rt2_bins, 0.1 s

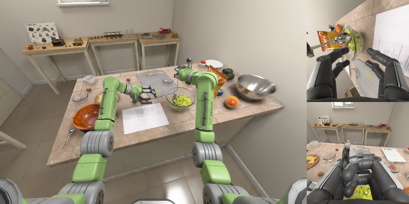R 761 -144 285, 90 36 -27, 38 -92 4, 0, tips 20 26 116, 18 -12 78, -18 -15 81, -18 19 115. L 659 10 149, 18 -83 -53, -11 52 -85, 42, tips 19 29 147, 18 -29 147, -18 -29 147, -18 29 147. Base. Head 0 45. Camera 116 0 647, 71 0 -71, 0 -100 0

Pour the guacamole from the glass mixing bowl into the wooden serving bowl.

0 128 128 128 128 128 128 255 128 128 128 128 128 128 128 128 128 128 128 128 128 128 128 128 128 128 171 128 128 128 128 128 128 128 128 128 128 128 128 128 128 128 128 128
